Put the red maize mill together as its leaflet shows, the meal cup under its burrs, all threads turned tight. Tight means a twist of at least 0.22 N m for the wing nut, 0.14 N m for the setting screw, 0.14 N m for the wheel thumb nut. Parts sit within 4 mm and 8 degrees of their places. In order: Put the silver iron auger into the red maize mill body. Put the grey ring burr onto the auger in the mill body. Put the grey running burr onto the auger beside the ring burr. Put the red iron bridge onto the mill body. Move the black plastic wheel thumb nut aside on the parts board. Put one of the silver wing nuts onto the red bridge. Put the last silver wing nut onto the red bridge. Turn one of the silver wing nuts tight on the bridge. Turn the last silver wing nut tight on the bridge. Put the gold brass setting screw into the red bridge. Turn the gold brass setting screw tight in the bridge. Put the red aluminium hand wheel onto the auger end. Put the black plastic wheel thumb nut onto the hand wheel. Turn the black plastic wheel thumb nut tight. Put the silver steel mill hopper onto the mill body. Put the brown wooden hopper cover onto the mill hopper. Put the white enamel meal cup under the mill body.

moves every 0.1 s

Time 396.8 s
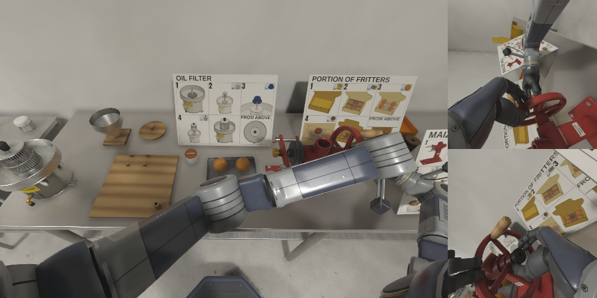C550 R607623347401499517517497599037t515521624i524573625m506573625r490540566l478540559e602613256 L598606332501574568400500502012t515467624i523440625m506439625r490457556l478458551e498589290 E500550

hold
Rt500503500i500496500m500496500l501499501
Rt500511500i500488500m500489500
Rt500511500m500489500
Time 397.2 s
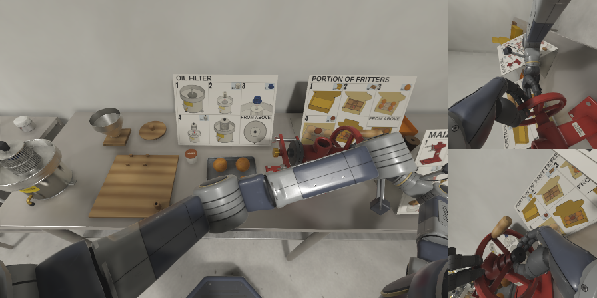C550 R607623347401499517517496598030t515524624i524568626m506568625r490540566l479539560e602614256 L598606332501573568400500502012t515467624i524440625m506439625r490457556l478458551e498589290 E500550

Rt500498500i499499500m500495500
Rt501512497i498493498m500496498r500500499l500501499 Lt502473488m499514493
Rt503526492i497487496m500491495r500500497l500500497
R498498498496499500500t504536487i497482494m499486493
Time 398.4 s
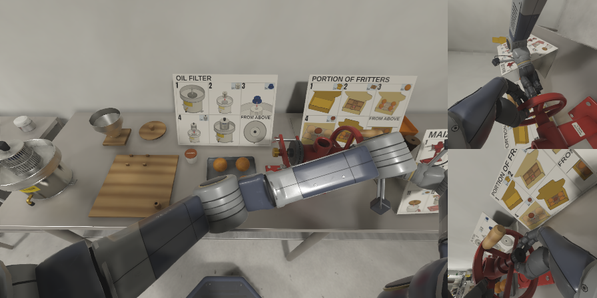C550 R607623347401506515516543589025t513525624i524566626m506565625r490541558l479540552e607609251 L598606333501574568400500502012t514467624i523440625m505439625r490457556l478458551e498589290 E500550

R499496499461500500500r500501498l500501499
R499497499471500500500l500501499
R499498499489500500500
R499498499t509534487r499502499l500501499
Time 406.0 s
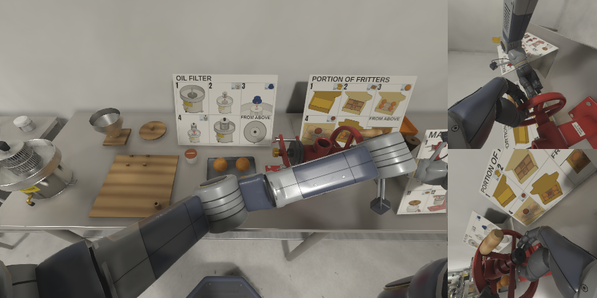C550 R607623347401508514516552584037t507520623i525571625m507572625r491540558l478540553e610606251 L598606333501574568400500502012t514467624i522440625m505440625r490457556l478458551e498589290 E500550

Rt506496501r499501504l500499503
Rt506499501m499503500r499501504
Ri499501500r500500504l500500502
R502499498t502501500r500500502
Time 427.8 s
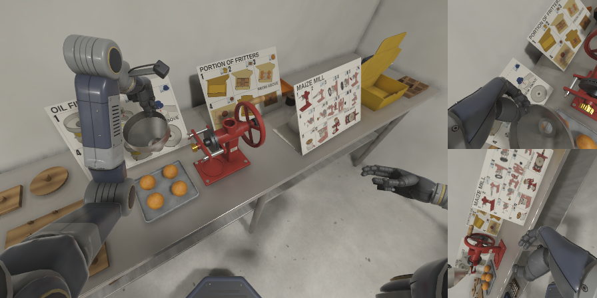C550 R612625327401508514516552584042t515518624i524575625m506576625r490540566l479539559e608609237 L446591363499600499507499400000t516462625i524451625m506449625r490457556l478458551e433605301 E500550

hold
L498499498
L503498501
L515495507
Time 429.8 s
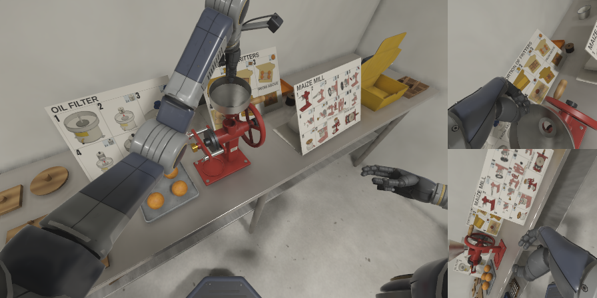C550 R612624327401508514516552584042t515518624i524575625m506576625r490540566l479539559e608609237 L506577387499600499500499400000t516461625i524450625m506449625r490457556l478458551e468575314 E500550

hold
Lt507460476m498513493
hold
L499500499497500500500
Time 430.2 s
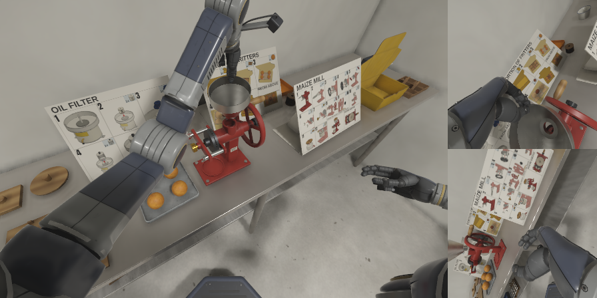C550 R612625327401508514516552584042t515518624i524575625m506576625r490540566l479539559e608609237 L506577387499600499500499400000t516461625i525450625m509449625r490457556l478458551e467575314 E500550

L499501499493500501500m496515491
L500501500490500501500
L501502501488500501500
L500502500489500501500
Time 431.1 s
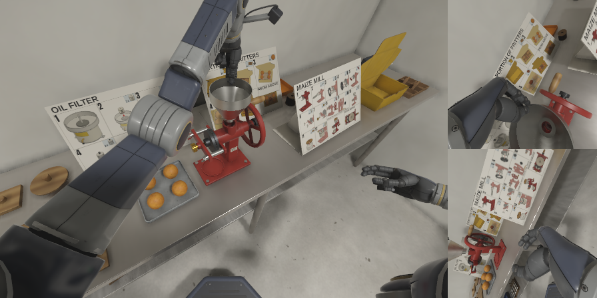C550 R612624327401508514516552584042t515518624i524575625m506576625r490540566l479539559e608609237 L506579387497597478500478402000t516461624i525450626m505449625r490457556l478458551e472561314 E500550

hold
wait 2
L498498497
hold
hold
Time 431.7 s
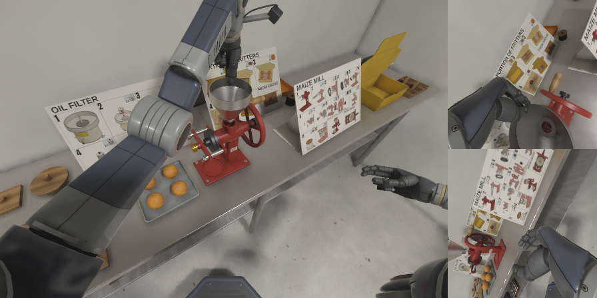C550 R612625327401508514516552584042t515518624i524575625m506576625r490540566l479539559e608609237 L506579387497598478500478402000t516461624i525450626m505449625r490457556l478458551e472561314 E500550

L499506499499500499500
L499512499499500498500
L498513498
L498512498
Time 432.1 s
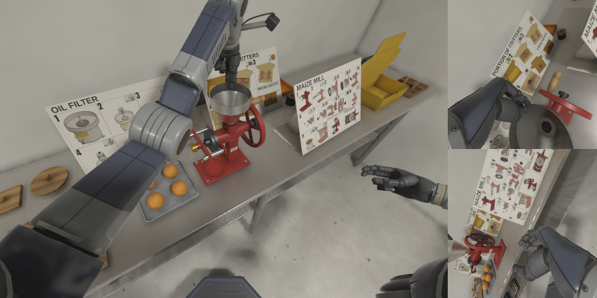C550 R612625327401508514516552584042t515518624i524575625m506576625r490540566l479539559e608609237 L506583387498597478500478403000t516461624i525450626m505449625r490457556l478458551e471565314 E500550

L498511498
L499510498
L499506498t508460476i493520490m500513493
hold
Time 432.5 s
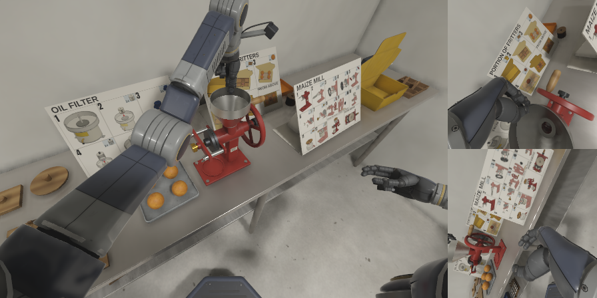C550 R612624327401508514516552584042t515518624i524575625m506576625r490540566l479539559e608609237 L506587387498597478500478403000t515461624i524450626m505449625r490457556l478458551e470568314 E500550

hold
L498501498500500500500t506468484i495515493m500510495
Lt502489496i499505498m500504498
Lt500501500i499499500m500499500
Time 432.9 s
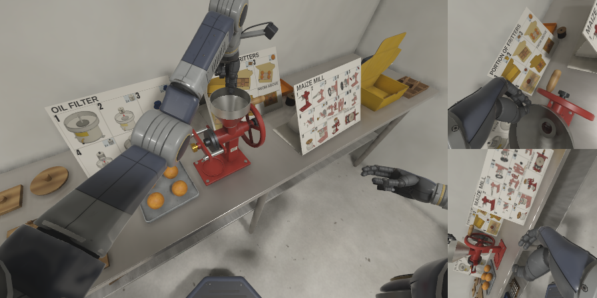C550 R612625327401508514516552584042t515518624i524575625m506576625r490540566l479539559e608609237 L506587387498598478500478402000t515462625i526450626m505449625r490457556l478458551e470569314 E500550

L499501498t500502500i497497501m500498500
Lt500502500i499497500m500496500
Lt500503499i499495500m500496500
Lt500509500i500489500m500489501r500502504l501502502
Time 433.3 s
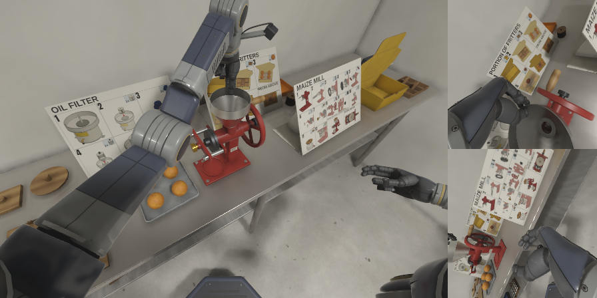C550 R612625327401508514516552584042t515518624i524575625m506576625r490540566l479539559e608609237 L506588387498597478500478403004t515465625i524448626m505445625r490457556l478458551e470569314 E500550

Lt500507500i500485499r500501503l501503503
Lt500503500i500488499m501494500r500502507l500502506
Li500496499m501498500r500500504
Lr500500502l500500503
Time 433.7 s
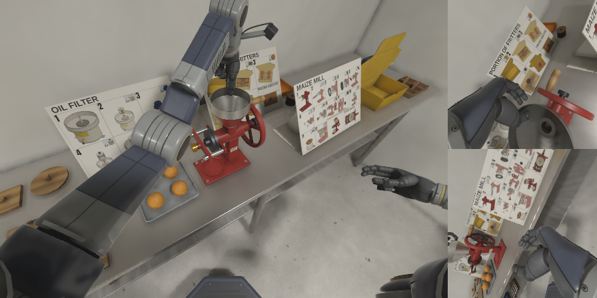C550 R612624327401508514516552584042t515518624i524575625m506576625r490540566l479539559e608609237 L506588387498597478500478403020t515471624i524435625m506436625r490459562l478461557e470569314 E500550

Lr500500502l501500502
hold
Lr500500502l501500502
Lr500500502l500500501
L499497499
L499485499r500501501
L496474499t500504500i500496500m500495500
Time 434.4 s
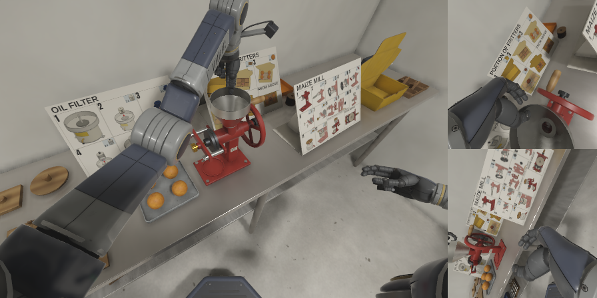C550 R612625327401508514516552584042t515518624i524575625m506576625r490540566l479539559e608609237 L506585387498597478500478403020t515471624i524435625m506436625r490459566l479461560e471566314 E500550

L482473502501499500500t500510500i500490500m500490500
L466480505i500491500
L454492507502498500500
L449503507502498500500
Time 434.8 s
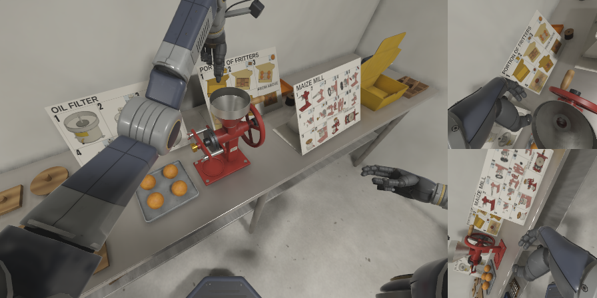C550 R612625327401508514516552584042t515518624i524575625m506576625r490540566l479539559e608609237 L494577390499598480502480402039t515480624i524426625m506426625r490460566l479461560e464563316 E500550

L447510504501498500500
L447512501502498500500
L448513498502498500500e467524499
L449514496501498500500
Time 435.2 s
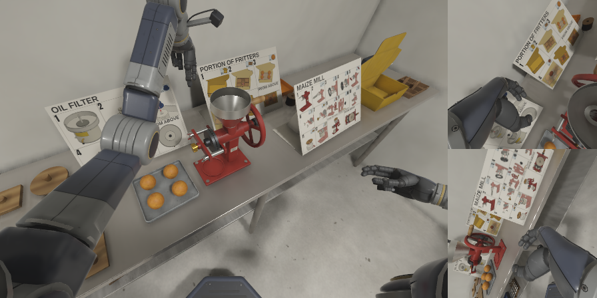C550 R612625327401508514516552584042t515518624i524575625m506576625r490540566l479539559e608609237 L474581391499598482504482402040t515481624i524426625m506426625r490460566l479461560e451574317 E500550

L449515494501498500500
L449516492502498500500
L449516489
L450517487501498501500
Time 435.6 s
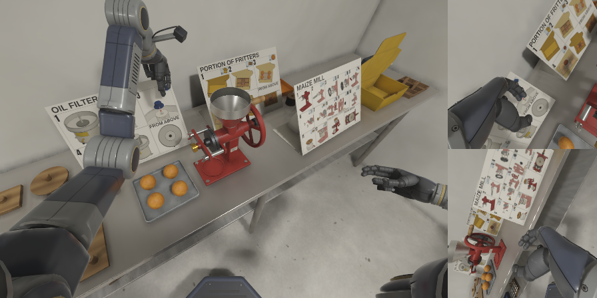C550 R612625327401508514516552584042t515518624i524575625m506576625r490540566l479539559e608609237 L452588389500599484507484401040t515481624i524426625m506426625r490460566l479461560e438585313 E500550

L451517484502498501500
L451516482502498500500
L452516480501498500500
L453516479501498500500
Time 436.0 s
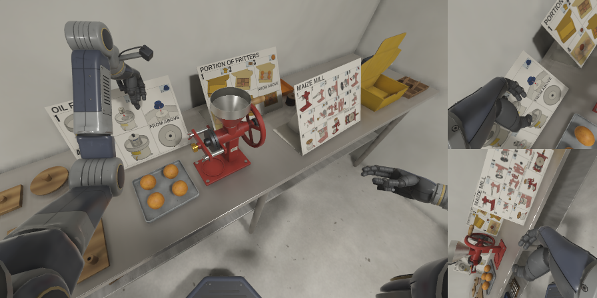C550 R612625327401508514516552584042t515518624i524575625m506576625r490540566l479539559e609609237 L428597382500599487510487401040t515481624i524426625m506426625r490460566l479461560e428595307 E500550

L454516477501498500500
L455516475502498500500
L456516474502498500500
L456516473501498500500
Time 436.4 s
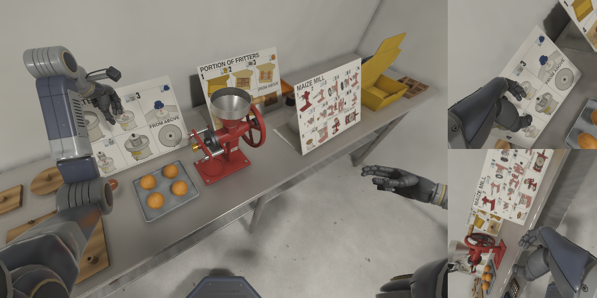C550 R612625327401508514516552584042t515518624i524575625m506576625r490540566l479539559e609609237 L409604372500600490514490401040t515481624i524426625m506426625r490460566l479461560e421604298 E500550

L456516472501498500500
L456516472501498501500
L456515473502498501500
L456515473502498500500
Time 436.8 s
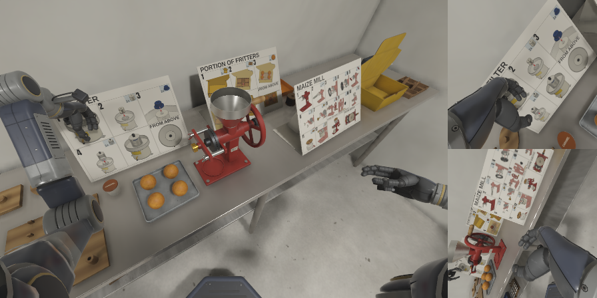C550 R612625327401508514516552584042t515518624i524575625m506576625r490540566l479539559e609609237 L389611360500600492517493402040t515481624i524426625m506426625r490460566l479461560e415611288 E500550

L456517474501498500500
L455518476501498500500
L454518478502498500500
L454519481502498500500e486501485
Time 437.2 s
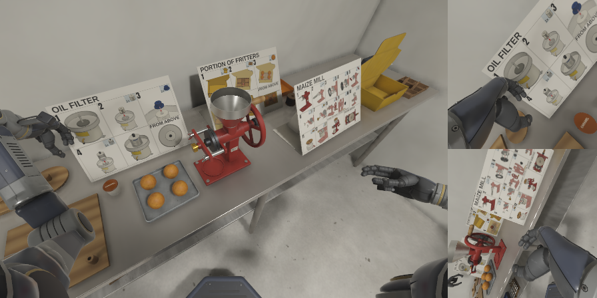C550 R612625327401508514516552584042t515518624i524575625m506576625r490540566l479539559e609609238 L369619350501600495519495402040t515481624i524426625m506426625r490460566l479461560e411613281 E500550

L454520485502498500500
L453521488502498501500
L453523493502498501500
L454525497502498501500
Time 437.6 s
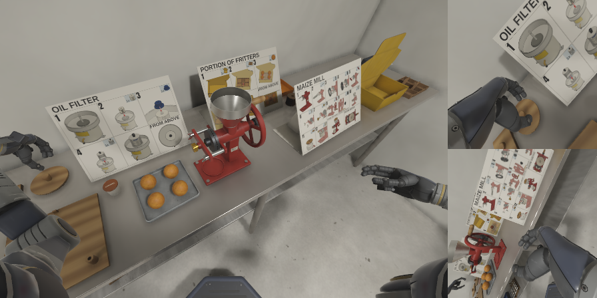C550 R612624327401508514516552584042t515518624i524575625m506576625r490540566l479539559e609609238 L349629345501600497522497403040t515481624i524426625m506426625r490460566l479461560e404611277 E500550

L457528502502498501500
L462530505502498501500
L474527505
L486522503501499501500
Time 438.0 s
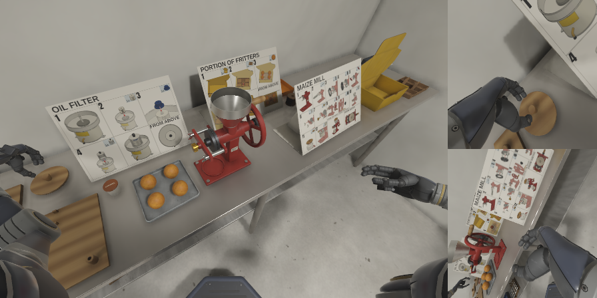C550 R612624327401508514516552584042t515518624i524575625m506576625r490540566l479539559e609609238 L333642347501600499524499403040t515481624i524426625m506426625r490460566l479461560e398604278 E500550

L495512502
L499503501501499501500
hold
hold
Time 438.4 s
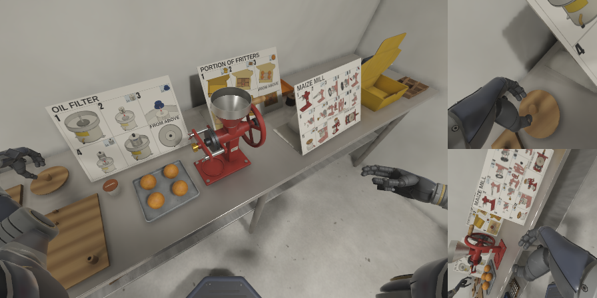C550 R612624327401508514516552584042t515518624i524575625m506576625r490540566l479539559e609609238 L331645348500600500525500403040t515481624i524426625m506426625r490460566l479461560e397603278 E500550

hold
hold
L501500500
hold
L501499500
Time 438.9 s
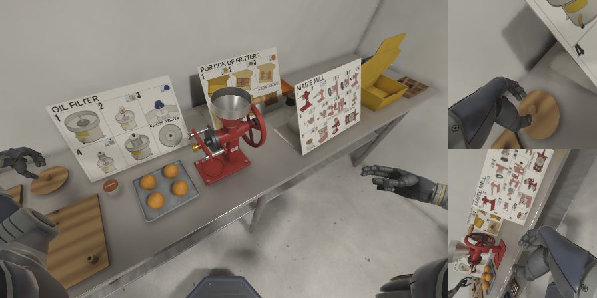C550 R612624327401508514516552584042t515518624i524575625m506576625r490540566l479539559e609609238 L332645348500600500525500403040t515481624i524426625m506426625r490460566l479461560e398603279 E500550

hold
hold
hold
L500512499
L500524499
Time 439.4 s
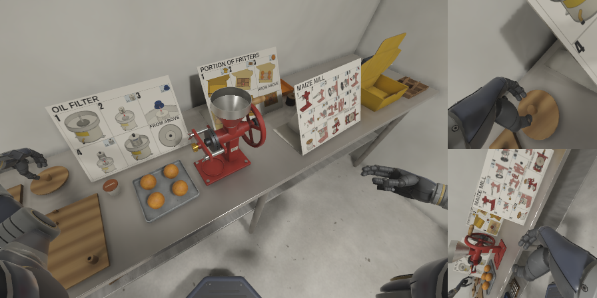C550 R612624327401508514516552584042t515518624i524575625m506576625r490540566l479539559e609609238 L332649348500600500525500403040t515481624i524426625m506426625r490460566l479461560e398604279 E500550

L501527499
L500521499
L500512498
hold
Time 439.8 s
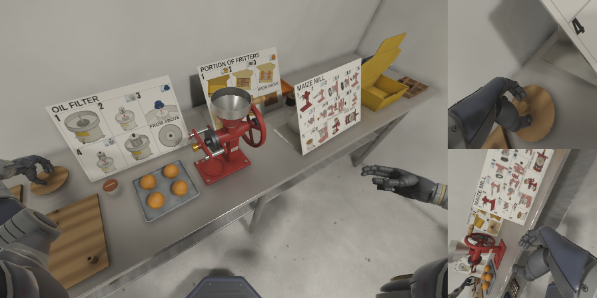C550 R612624327401508514516552584042t515518624i524575625m506576625r490540566l479539559e609609238 L332656348500600500525500403040t515481624i524426625m506426625r490460566l479461560e398604278 E500550

L501499499
Lt500496500i500504500m500504500
Lt500495500i500505500m500505500
Lt500495500i500505500m500505500
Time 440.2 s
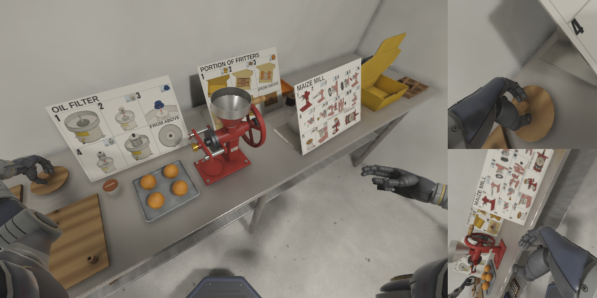C550 R612624327401508514516552584042t515518624i524575625m506576625r490540566l479539559e609609238 L332656348500600500525500403034t515478624i524429625m506429625r490460566l479461560e399605278 E500550

Lt500496500i500505500m500505500
Lt500496500i500505500m500505500
Lt500496500i500505500m500505500
Lt500496500i500505500m500505500
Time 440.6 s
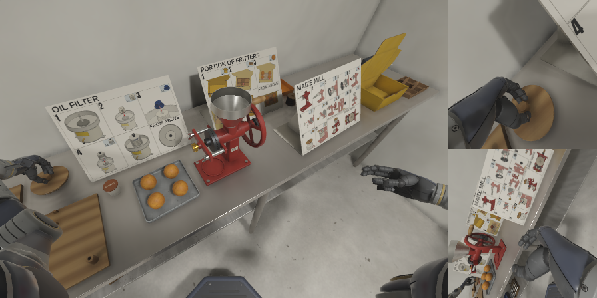C550 R612624327401508514516552584042t515518624i524575625m506576625r490540566l479539559e609609238 L332656348500600500525500403022t515472624i524436625m506436625r490460566l479461560e399605278 E500550

Lt500501500i500505500m500505500
Li500505500m500505500
Li500506500m500500499
Lt500491498i499502499m500502499
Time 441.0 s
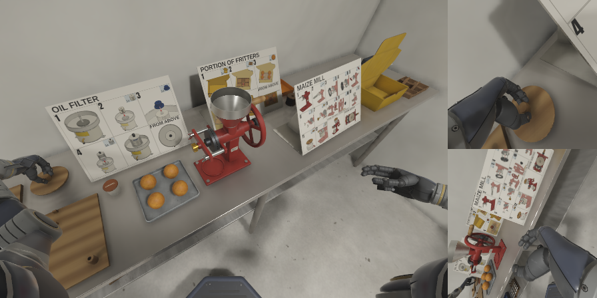C550 R612624327401508514516552584042t515518624i524575625m506576625r490540566l479539559e609609238 L332656348500600500525500403020t515475625i524441626m506439626r490460566l479461560e399605278 E500550

Lt501480495i499505497m500506497r500500497l500499498
Lt503473491i498509496m499511495l501500497
Lt502480494i498509497r500500497l501499497
L500499499i498510497r500500497l501499497
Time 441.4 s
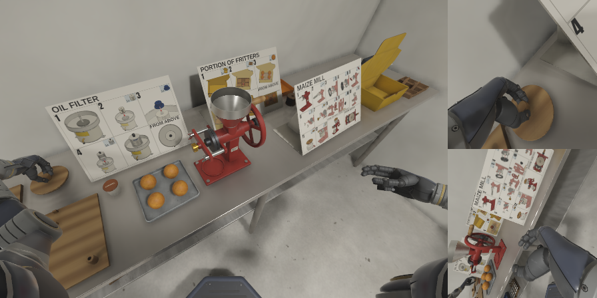C550 R612624327401508514516552584042t515518624i524575625m506576625r490540566l479539559e609609238 L332656348500600500525500403015t516470624i524440625m505439625r490460563l479460556e399605278 E500550

Lr500500497
Lt501482494r500500497l500500498
Lr500500497l500500498
hold
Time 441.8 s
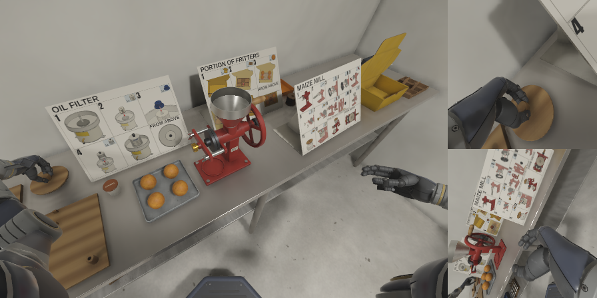C550 R612624327401508514516552584042t515518624i524575625m506576625r490540566l479539559e609609238 L332656348500600500525500403015t515470624i524441625m505439625r490460559l479460553e399605278 E500550

L500496499r500499498l500499498
L500485499
L501471499
L502458500r499499499l500499499
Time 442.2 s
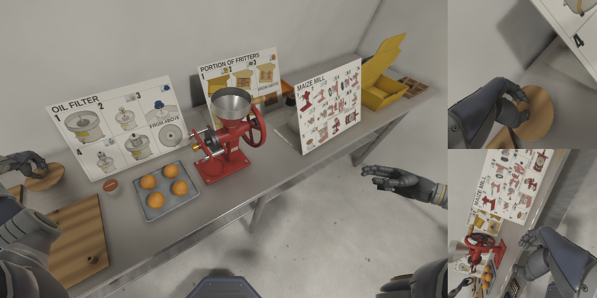C550 R612624327401508514516552584042t515518624i524575625m506576625r490540566l479539559e609609237 L332648348500600500525500403015t516470624i524441625m505439625r490459557l478459552e399605278 E500550

L504450500t501479493i498510496m501512495
L507447501t501476491i498512495m500513494r500499499
L509447502t501474490i498513495m500514494r500499499
L512447504500501499500t502474490
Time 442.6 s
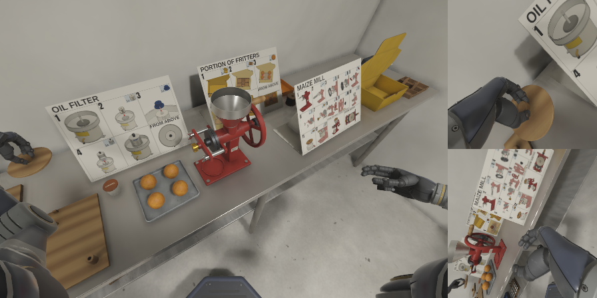C550 R612624327401508514516552584042t515518624i524575625m506576625r490540566l479539559e609609238 L335625349500600500525500403014t515470624i524441625m506439625r490458556l478458551e397601280 E500550

L515448505500502499500m500515493
L518450507500503500500
L520451508500504500500
L523453510500504500500
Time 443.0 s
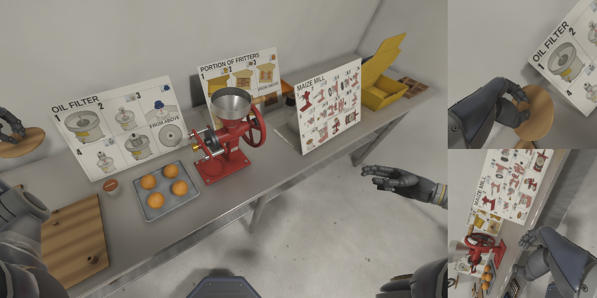C550 R612624327401508514516552584042t515518624i524575625m506576625r490540566l479539559e609609238 L343603353500600500521500402015t515470624i525441625m507439625r490457556l478458551e396594285 E500550

L526455511500504500500
L529457513500504499500
L532459514500504499500
L535462515500504500500
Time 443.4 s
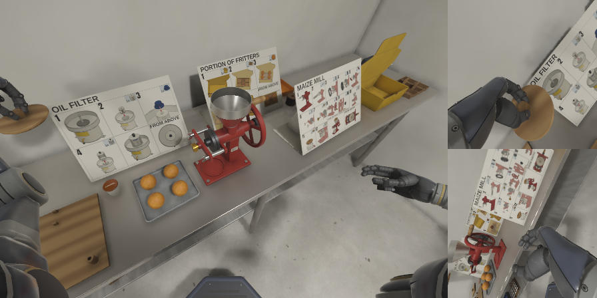C550 R612624327401508514516552584042t515518624i524575625m506576625r490540566l479539559e609609238 L355587358500600500516500401015t515470624i525441625m507439625r490457556l478458551e396586291 E500550

L537465516500504500500
L539469517500504500500
L541472518500504500500
L542475518500504499500
